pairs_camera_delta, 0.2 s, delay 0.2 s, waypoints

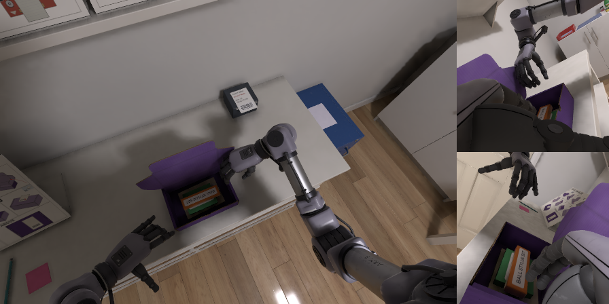R 26 89 768, -21 58 79, -94 11 -33, 49, tips 15 15 124, 23 79 126, 5 79 125, -14 80 121, -35 80 109. L -205 275 649, 28 17 94, -58 81 2, 96, tips 91 20 90, 26 -102 126, 5 -81 125, -14 -80 122, -41 -108 99. Base. Camera 1662, 0 -42 -91

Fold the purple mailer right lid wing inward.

R: position x=+12 y=-15 z=-1 rotation rx=-13.4 ry=+3.6 rz=+9.9 grip=-1 thumb thumb_x=+0 thumb_y=+0 thumb_z=+0 index index_x=+0 index_y=+0 index_z=+0 middle middle_x=+0 middle_y=+0 middle_z=+0 ring ring_x=+0 ring_y=-1 ring_z=+1 little little_x=+0 little_y=+0 little_z=+0 | L: position x=+43 y=-30 z=+24 rotation rx=+1.0 ry=+3.6 rz=+0.6 grip=-4 thumb thumb_x=+13 thumb_y=-1 thumb_z=-18 index index_x=+0 index_y=+0 index_z=+0 middle middle_x=+0 middle_y=+0 middle_z=+0 ring ring_x=+0 ring_y=+0 ring_z=+0 little little_x=-1 little_y=-2 little_z=-2 | base forward=+0 left=+1 turn_left=+0.0
